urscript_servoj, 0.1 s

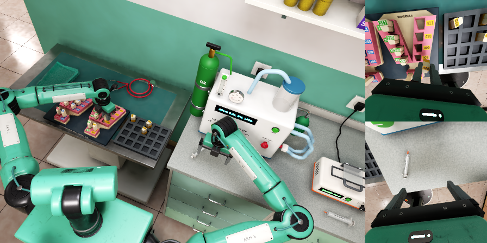R joints 105 55 -88 114 -77 99 -121, 512 -264 256, 0 0 -100, 0 -100 0, 110. L joints 95 53 -100 102 92 -84 31, 588 299 108, 0 0 -100, -29 -96 0, 20. Torso joints 530. Camera -79 -243 1248, 57 13 -81, 36 -93 11
servoj([1.8248, 0.9658, -1.5358, 1.9811, -1.3402, 1.7350, -2.1045]) # right
rq_move(0) # right
servoj([1.6576, 0.9313, -1.7423, 1.7743, 1.6033, -1.4595, 0.5430]) # left
rq_move(210) # left
set_torso([0.530])

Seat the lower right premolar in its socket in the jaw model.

servoj([1.6471, 0.9499, -1.7316, 1.7405, 1.6012, -1.4643, 0.7709]) # left
rq_move(221) # left
